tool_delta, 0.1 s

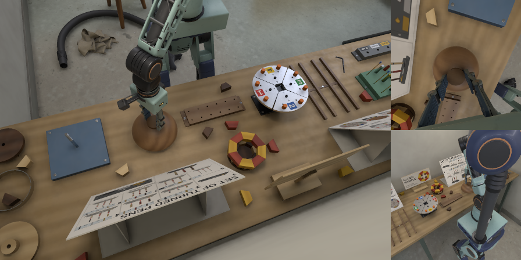R -87 746 412, 0 100 1, -77 0 64, 49. Base. Camera 1662, 7 89 45, 100 -8 0

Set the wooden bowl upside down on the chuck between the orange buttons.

R496497452500500500482
